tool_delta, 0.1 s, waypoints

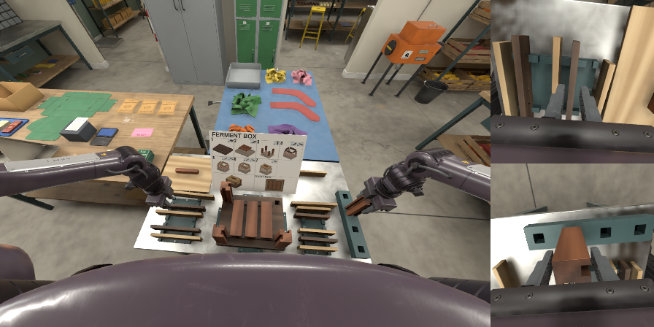R 471 629 240, 0 100 0, -7 0 -100, 54. L -325 665 266, 0 100 0, 7 0 100, 22. Base. Head 0 55. Camera 765, 0 82 57, 100 0 0

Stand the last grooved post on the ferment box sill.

R500500510501501499500 L500500500500500500500 B500500500 E505500
